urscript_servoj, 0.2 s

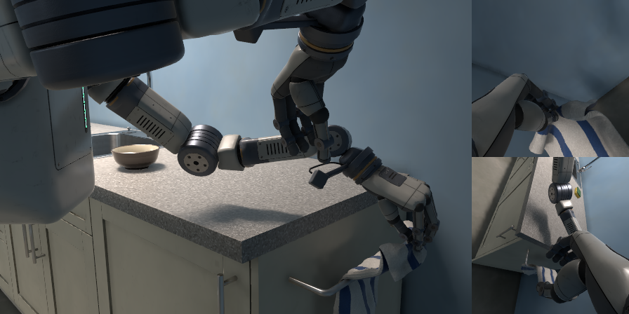R joints 93 44 -79 96 -59 74 111, 427 -62 1084, 23 11 -97, -42 91 1, 45, tips 15 17 124, 21 76 125, 4 77 125, -12 77 122, -27 79 109. L joints 45 13 -29 64 38 -50 -33, 636 95 890, 34 8 -94, -69 70 -19, 0, tips 13 -41 125, 22 -52 126, 2 -52 126, -13 -47 122, -28 -49 109. Torso joints 605. Camera 344 -597 1182, -2 98 -20, 100 2 -2
servoj([1.6206, 0.7733, -1.3847, 1.6688, -1.0269, 1.2845, 1.9326]) # right
rq_move(137) # right
set_thumb([0.015, 0.017, 0.124]) # right
set_index([0.021, 0.076, 0.125]) # right
set_middle([0.004, 0.077, 0.125]) # right
set_ring([-0.012, 0.077, 0.122]) # right
set_little([-0.027, 0.079, 0.109]) # right
servoj([0.7775, 0.2308, -0.5009, 1.1107, 0.6597, -0.8689, -0.5780]) # left
rq_move(255) # left
set_thumb([0.013, -0.041, 0.125]) # left
set_index([0.022, -0.052, 0.126]) # left
set_middle([0.002, -0.052, 0.126]) # left
set_ring([-0.013, -0.047, 0.122]) # left
set_little([-0.028, -0.049, 0.109]) # left
set_torso([0.605])

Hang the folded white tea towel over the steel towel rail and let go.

rq_move(136) # right
servoj([0.7746, 0.1570, -0.5210, 0.9434, 0.6392, -0.6784, -0.6378]) # left
set_thumb([0.020, -0.080, 0.103]) # left
set_index([0.019, -0.028, 0.114]) # left
set_middle([0.005, -0.039, 0.120]) # left
